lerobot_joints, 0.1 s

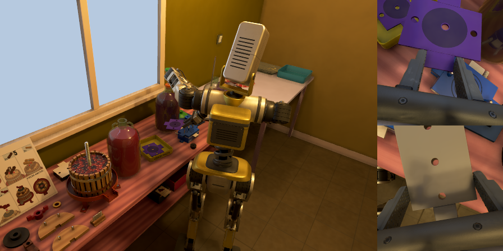R joints 58 0 -57 64 -113 84 -52, 485 92 141, -9 43 -90, 98 22 0, 89. L joints 93 33 -128 128 77 -106 13, 279 275 147, -3 72 -70, 100 6 2, 39. Torso joints 443. Base. Camera -1122 -25 999, 84 17 -52, 23 -97 7
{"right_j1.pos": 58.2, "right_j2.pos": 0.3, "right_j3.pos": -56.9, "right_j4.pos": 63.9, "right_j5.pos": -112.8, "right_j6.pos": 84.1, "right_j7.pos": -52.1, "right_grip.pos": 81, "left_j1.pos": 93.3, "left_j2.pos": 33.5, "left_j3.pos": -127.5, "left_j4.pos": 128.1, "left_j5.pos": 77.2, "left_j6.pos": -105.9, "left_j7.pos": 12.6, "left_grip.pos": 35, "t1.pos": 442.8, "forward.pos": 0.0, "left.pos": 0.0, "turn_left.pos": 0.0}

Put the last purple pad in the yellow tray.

{"right_j1.pos": 58.2, "right_j2.pos": 0.4, "right_j3.pos": -56.9, "right_j4.pos": 64.0, "right_j5.pos": -112.7, "right_j6.pos": 84.1, "right_j7.pos": -52.1, "right_grip.pos": 72, "left_j1.pos": 94.1, "left_j2.pos": 46.3, "left_j3.pos": -128.7, "left_j4.pos": 129.5, "left_j5.pos": 80.0, "left_j6.pos": -104.4, "left_j7.pos": 17.0, "left_grip.pos": 30, "t1.pos": 442.9, "forward.pos": 0.0, "left.pos": 0.0, "turn_left.pos": 0.0}
